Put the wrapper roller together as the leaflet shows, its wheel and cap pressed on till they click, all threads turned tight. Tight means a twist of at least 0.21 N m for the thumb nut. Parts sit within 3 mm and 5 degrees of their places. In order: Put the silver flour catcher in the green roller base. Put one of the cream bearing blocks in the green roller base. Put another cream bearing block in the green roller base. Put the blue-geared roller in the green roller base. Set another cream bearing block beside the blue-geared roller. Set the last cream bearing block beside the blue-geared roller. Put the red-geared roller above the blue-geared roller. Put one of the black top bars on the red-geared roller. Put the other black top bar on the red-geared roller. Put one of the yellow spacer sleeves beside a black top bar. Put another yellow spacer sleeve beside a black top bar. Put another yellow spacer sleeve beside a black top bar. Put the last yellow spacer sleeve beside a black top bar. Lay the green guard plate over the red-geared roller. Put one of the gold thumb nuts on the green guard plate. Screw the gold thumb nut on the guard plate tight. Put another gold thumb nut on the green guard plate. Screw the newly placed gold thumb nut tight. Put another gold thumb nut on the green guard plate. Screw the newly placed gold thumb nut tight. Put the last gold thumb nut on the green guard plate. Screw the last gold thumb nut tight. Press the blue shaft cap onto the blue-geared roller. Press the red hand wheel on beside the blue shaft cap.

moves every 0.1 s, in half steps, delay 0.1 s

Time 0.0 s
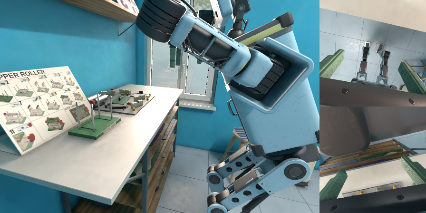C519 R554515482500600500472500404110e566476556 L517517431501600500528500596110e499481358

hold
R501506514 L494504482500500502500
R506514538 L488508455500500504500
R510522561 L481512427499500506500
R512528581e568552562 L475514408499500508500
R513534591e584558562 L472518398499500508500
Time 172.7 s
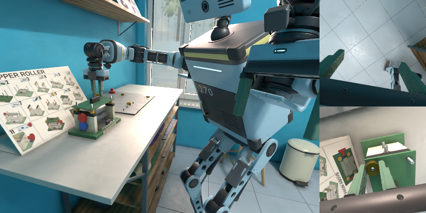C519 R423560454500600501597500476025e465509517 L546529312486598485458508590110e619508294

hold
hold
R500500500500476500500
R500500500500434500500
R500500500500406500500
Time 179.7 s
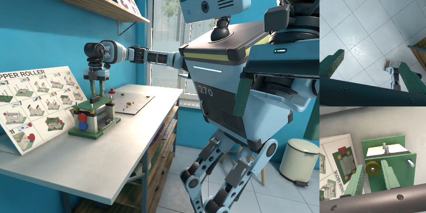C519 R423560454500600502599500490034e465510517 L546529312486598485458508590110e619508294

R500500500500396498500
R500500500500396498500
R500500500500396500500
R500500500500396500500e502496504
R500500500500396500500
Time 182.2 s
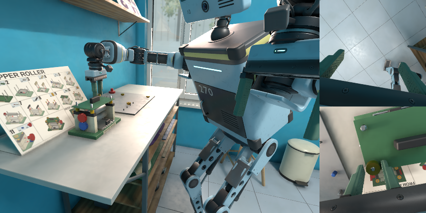C519 R423560454500600501476501403034e465511517 L546529312486598485458508590110e619507294

hold
hold
hold
R500500502502508500500
R500500502502542500500
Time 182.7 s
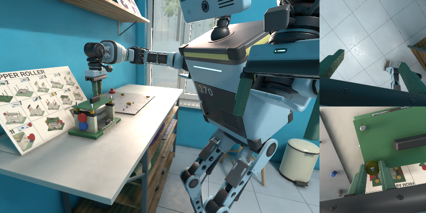C519 R423560454500600501476501403025e465511517 L546529312486598485458508590110e619507294

R500500502500580500500e500492500
R500500502500598500500
R500500502500602500500
R500500502500602500500
R500500502500604500500
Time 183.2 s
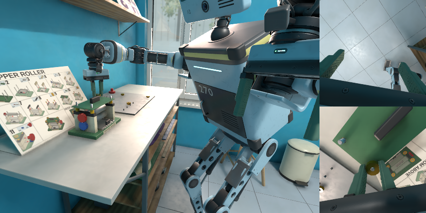C519 R423560454500600501420500440025e465511517 L546529312486598485458508590110e619507294

R500500502500602500500
R500500502500602500500e500494500
R500500502500602502500
R500500502500602502500
R500500502500602502500
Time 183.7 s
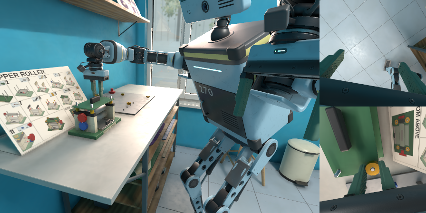C519 R423560454500600501405500532025e465510517 L546529312486598485458508590110e619508294

R500500502500602502500
R500500502500602502500e500494500
R500500502500602502500
R500500502500602502500
R500500502500602502500
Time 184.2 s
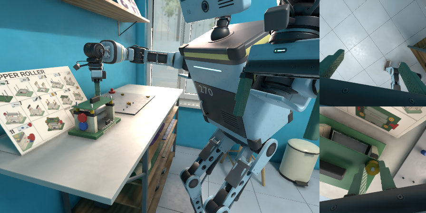C519 R423560454500600501471499596025e465510517 L546529312486598485458508590110e619507294

R500500502500602502500
R500500502500602502500
R500500502500602502500e500492500
R500500502500602502500
R500500502500604500500
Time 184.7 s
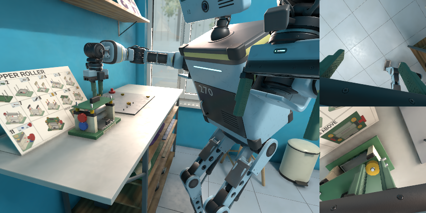C519 R423560454500600501561499579025e465510517 L546529312486598485458508590110e619507294

R500500502500598500500
R500500502500562500500
hold
hold
hold
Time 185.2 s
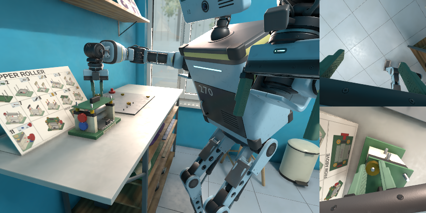C519 R423560454500600501596500528025e465510517 L546529312486598485458508590110e619507294

R500500502500506500513
hold
hold
R500500498
R500488498
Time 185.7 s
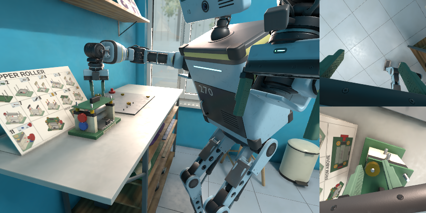C519 R423560454500600501597500525038e465510517 L546529312486598485458508590110e619507294

R500464498
R503448508500496500500
R510448523500490500500
R518470542500482500500
R524498564500472500500
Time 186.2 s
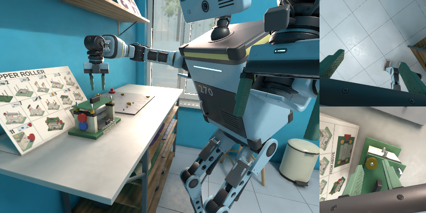C519 R424551456500600501596500528038e466507519 L546529312486598485458508590110e619507294

R530520580502466500500
R534526585502464500500
R534526583500464500500
R534528583500464498500
R534528585500464498500
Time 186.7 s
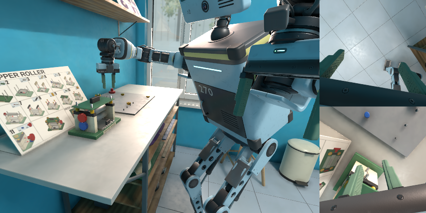C519 R433554477499600501583500556038e476510538 L546529312486598485458508590110e619507294

R532526585500464500500
R532526585502464500500
R532526583502464500500
R534528583500464500500
R534528585500462500500
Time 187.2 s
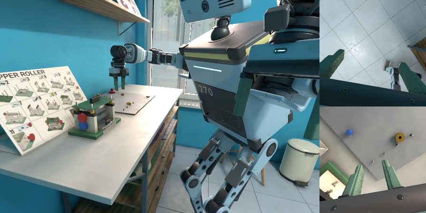C519 R442562500500600502559499581038e494513555 L546529312486598485458508590110e619507294

R532526579500466500500
R527520568500470500500e557506533
R518514546502480498500e538508520
R508506521502490498500
R500500504500498500500
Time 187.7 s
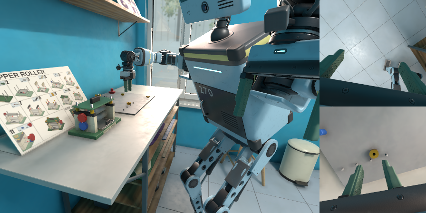C519 R450568519500600501534499594038e511515565 L546529312486598485458508590110e619508294

hold
hold
R500526498500502500500
R502552496500504500500
R502570496500506498500
